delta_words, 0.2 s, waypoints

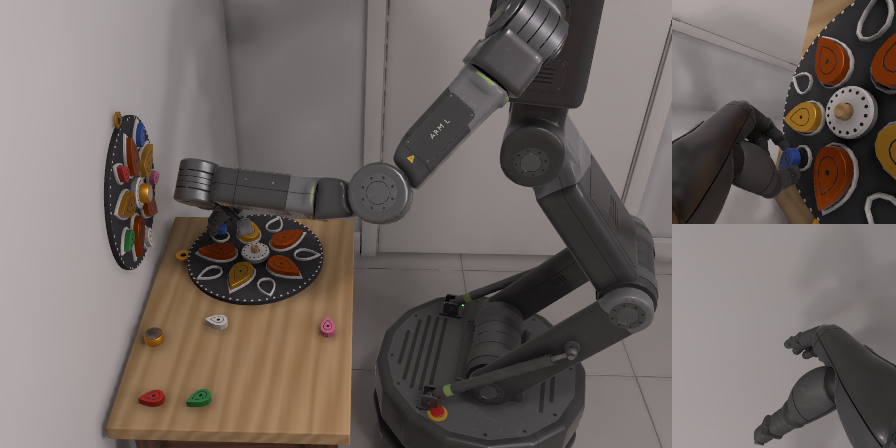R -153 374 1487, -80 20 -56, -59 -11 80, 96, tips 15 -12 123, 21 106 124, 4 106 125, -13 107 122, -28 104 102. L -220 886 1149, -34 91 25, -59 0 -81, 11, tips 15 -28 124, 16 -63 125, 6 -45 64, -10 -43 57, -22 -41 52. Base. Camera 1685, 0 61 79, 100 0 0

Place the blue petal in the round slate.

R near 1 L right 2 down 7 near 2 tipaway 0 close 11t501494499i501506499m500500500r500500500l500500501 B500500500
